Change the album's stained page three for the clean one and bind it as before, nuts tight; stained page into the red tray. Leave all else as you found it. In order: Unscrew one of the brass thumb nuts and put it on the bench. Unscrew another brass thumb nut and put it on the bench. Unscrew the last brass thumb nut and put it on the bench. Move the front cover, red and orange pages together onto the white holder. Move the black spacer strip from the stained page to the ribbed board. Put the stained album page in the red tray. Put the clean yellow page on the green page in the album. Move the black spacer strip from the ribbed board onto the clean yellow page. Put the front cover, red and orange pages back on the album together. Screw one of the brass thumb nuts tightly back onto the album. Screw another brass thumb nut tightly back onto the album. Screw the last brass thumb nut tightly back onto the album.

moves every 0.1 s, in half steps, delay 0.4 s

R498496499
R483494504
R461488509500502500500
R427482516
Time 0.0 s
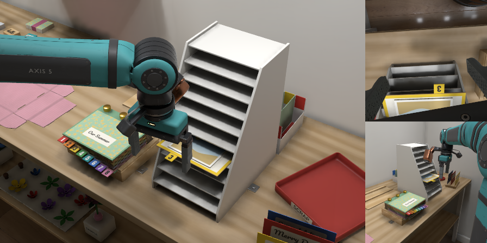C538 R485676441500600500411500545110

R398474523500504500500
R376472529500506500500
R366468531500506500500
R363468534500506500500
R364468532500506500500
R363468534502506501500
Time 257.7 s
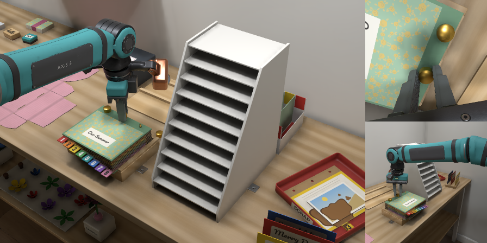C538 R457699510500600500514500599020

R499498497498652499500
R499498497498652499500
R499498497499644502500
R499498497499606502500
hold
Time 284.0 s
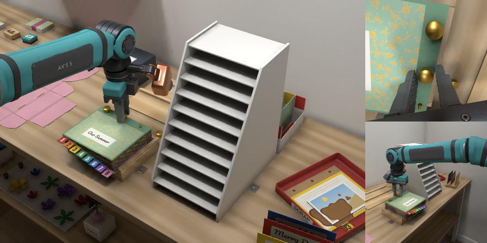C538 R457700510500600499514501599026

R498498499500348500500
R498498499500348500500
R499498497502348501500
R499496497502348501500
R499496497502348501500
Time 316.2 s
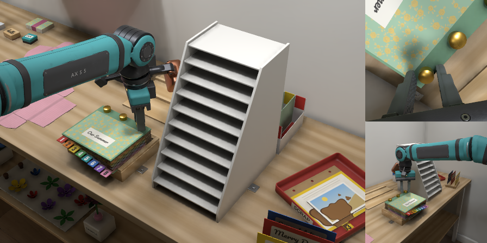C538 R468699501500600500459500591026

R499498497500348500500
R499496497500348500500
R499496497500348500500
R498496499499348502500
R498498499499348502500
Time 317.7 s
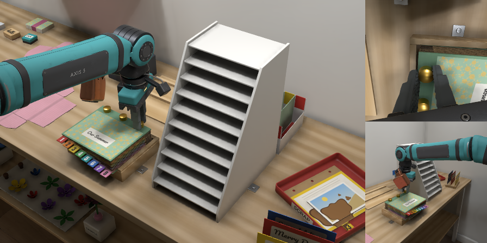C538 R468699501500600500449500414020

R498498499500652500500
R498498499500652500500
R498498499500652500500
R498498499500652500500
R496498498500652500500
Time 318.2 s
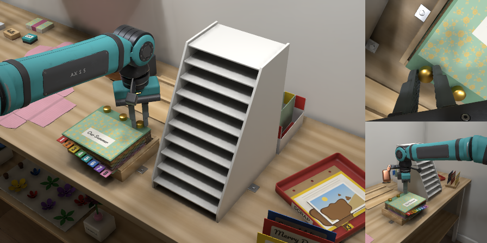C538 R469699501500600500400500490020

R496498498500638500500
R496498498500560500500
R496498498500468500510
R496498498500394500506
R498498499500360500500
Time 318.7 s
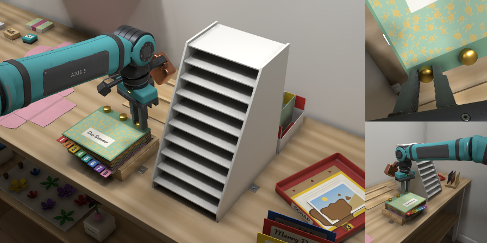C538 R469699501500600500442500581020

R498498499500350500500
R498498499500348500500
R498496499500348500500
R498496499500348500500
R498496499500348500500
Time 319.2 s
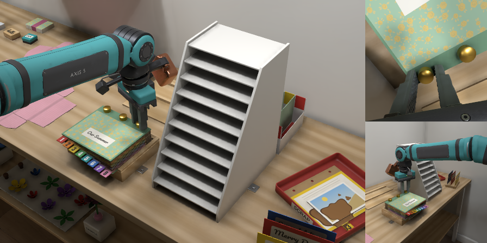C538 R468699501500600500426500567026

R498498499500348500500
R499498497500348500500
R499498497499348502500
R499496497499348502500
R498496499499362502500
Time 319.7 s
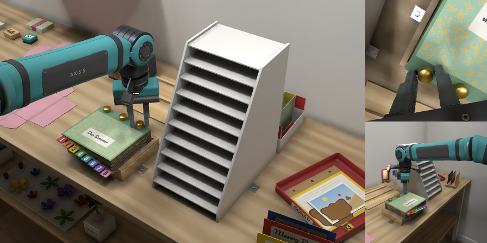C538 R468699501501600500405500470026

R498498499500440500500
R498498499500532500474
R498498499500606500500
R498498499500640500500
R498496499500650500500
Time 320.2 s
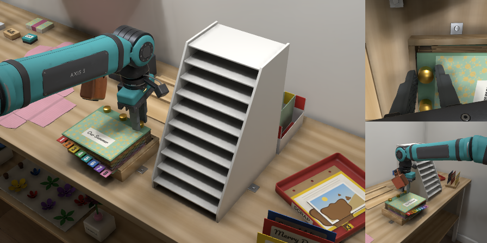C538 R469699500500600500468500405026

R498496499500652500500
R498496499500652500500
R498496499500652500500
R498496499500652500500
R498498499501652498500
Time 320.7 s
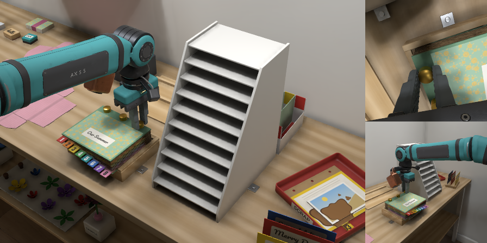C538 R469699501500600500419500442019

R498496499501652498500
R498496499501652498500
R498496499500652500500
R498498499500644500500
R498496499498606499500
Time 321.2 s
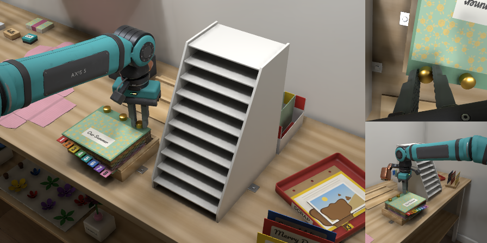C538 R469699501500600500405500531019

R498496499498560499500
hold
hold
hold
hold
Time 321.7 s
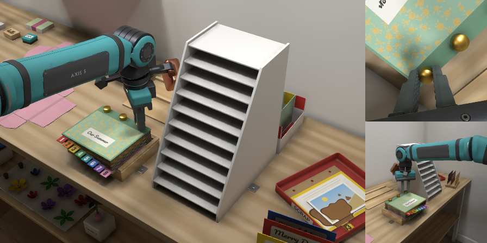C538 R469699501500600500475499597019

R498496499500454500510
R498496499500408500507
R498498499500368500500
R498498499500354500500
R498498499500350500500
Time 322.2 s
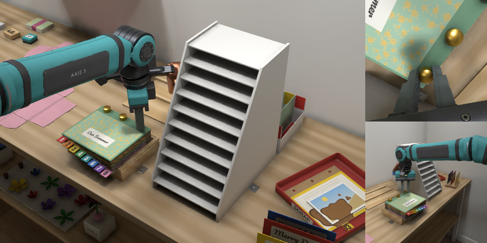C538 R469699501500600500484500599020

R498498499500348500500
R498498499502348501500
R498498499502348501500
R499496497502348501500
R499496497500348500500
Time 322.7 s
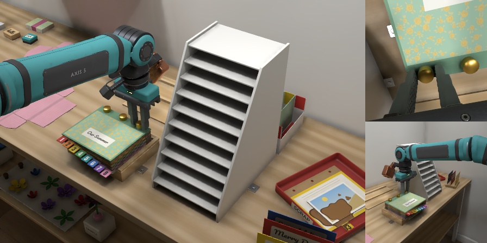C538 R469699501500600500414500551026

R498496499500348500500
R498498499500348500500
R498498499500348500500
R498498499500362500500
R498496499498440499500
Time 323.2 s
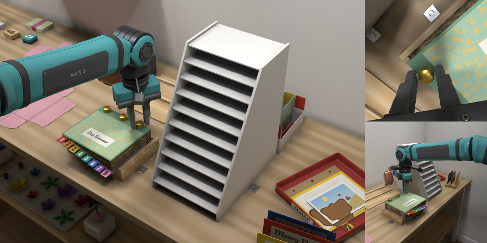C538 R469699501500600500413501451026

R498498499498532499474
R498498499498606499500
R498498499500640500500
R498498499500650500500
R498498499500652500500
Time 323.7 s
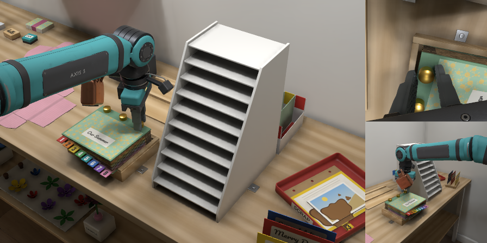C538 R469699501500600500473500404020

R498498499500652500500
R498498499501652498500
R498498499501652498500
R498498499501652498500
R498498499501652498500
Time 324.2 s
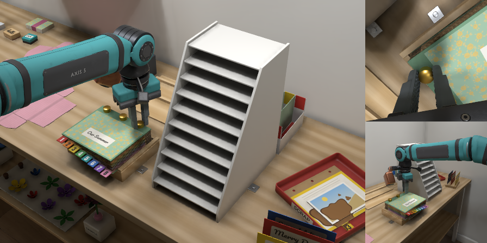C538 R469699501500600499408500460020

R498498499501652498500
R498498499501652498500
R498498499501638498500
R498498499500560500500
R498498499500468500510
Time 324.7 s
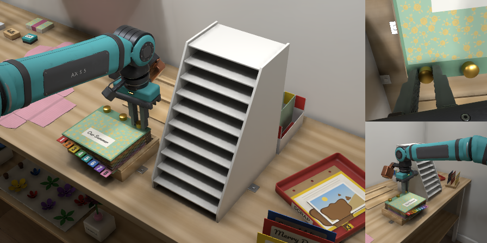C538 R469699501500600500426500567020

R498498499500394500506
R498498499501360498500
R499496497501350498500
R499496497500348500500
R499496497500348500500
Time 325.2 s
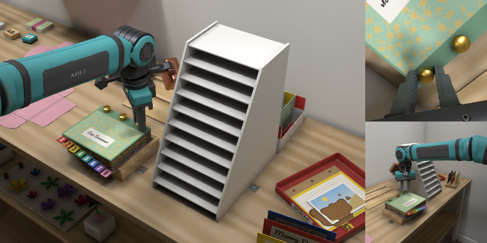C538 R469700501500600500449500586030

R498498499500348500500
R498498499500348500500
R498496499500348500500
R498498499500348500500
R498498499500348500500
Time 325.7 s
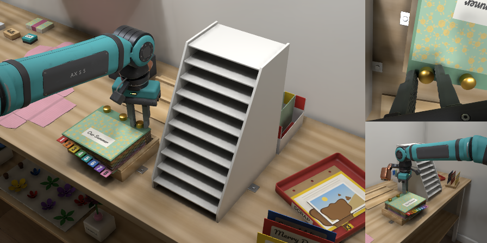C538 R469700501500600500400500500026

R498498499499348502500
R498496499499364502500
R498496499500440500500
R498498499500532500474
R498498499500606500500
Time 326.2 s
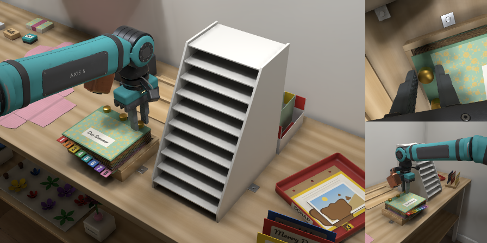C538 R469700501501600501441501419026

R498498499500640500500
R498498499500650500500
R498498499500652500500
R498498499500652500500
R498498499500652500500
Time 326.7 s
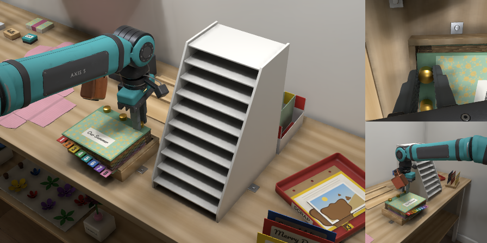C538 R469699501500600500440500420020

R498498499500652500500
R498498499500652500500
R498498499500652500500
R498498499500652500500
R498498499500652500500
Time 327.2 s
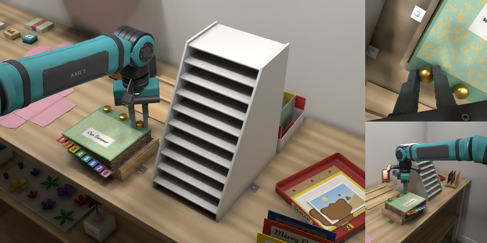C538 R469699501500600500400500501020

R498498499500644500500
R498498499500606500500
hold
hold
R498498499500506500500
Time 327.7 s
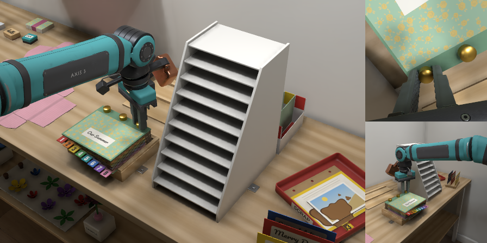C538 R469700501500600500459500591020

hold
hold
hold
R498498499500454500510
R498498499500408500506
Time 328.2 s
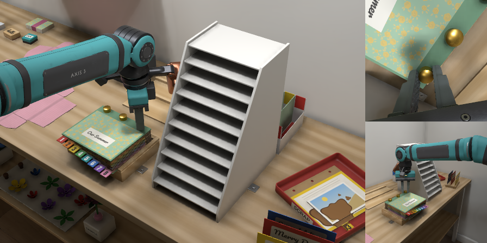C538 R469700501500600500485500599020

R498498499500366500500
R498496499500352500500
R499496497500348500500
R499496497500348500500
R499498497502348501500
R498498499502348501500
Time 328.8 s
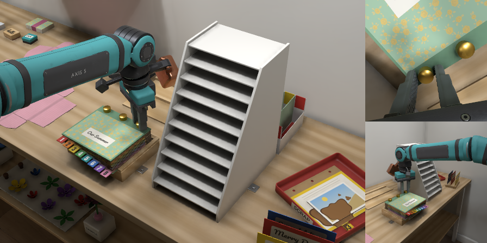C538 R469700501500600500441500581026

R498498499502348501500
R498496499500348500500
R498496499500348500500
R498496499500348500500
R498498499500348500500
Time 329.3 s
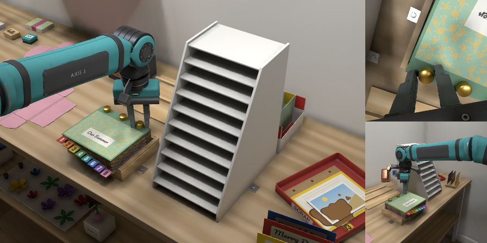C538 R469700501500600500401500490026

R498498499500348500500
R498498499500348500500
R498498499500364500500
R498498499498442499500
R498496499498532499474
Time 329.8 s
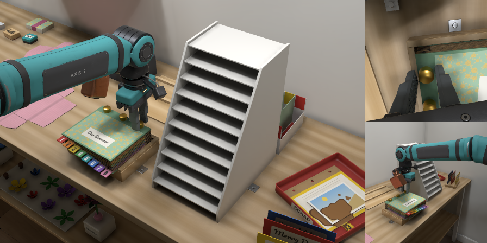C538 R469700501500600501459501409026

R498496499498606499500
R498496499500640500500
R496496498500650500500
R496496498500652500500
R498496499500652500500
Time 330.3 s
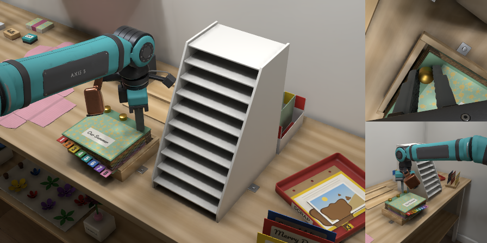C538 R469700501500600500498500400020

R498496499500652500500
R498496499500652500500
R498496499500652500500
R498496499500652500500
R498496499501652498500
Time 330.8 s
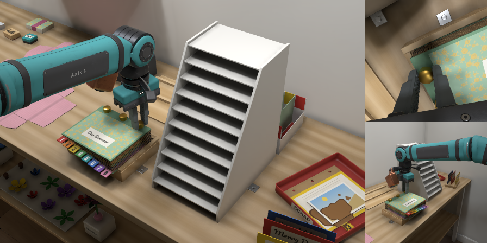C538 R469700501500600500419500442020

R498496499501652498500
R498496499501652498500
R498496499500652500500
R498496499500638500500
R498496499500560500500
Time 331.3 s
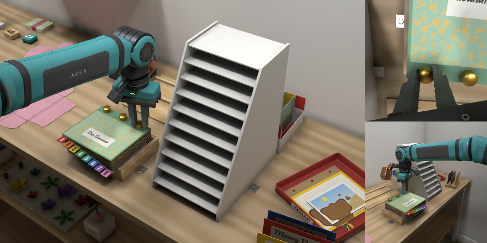C538 R469700501500600500409500541020

R499496497500468500510
R499496497500394500506
R498498499500360500500
R498498499500350500500
R498498499500348500500
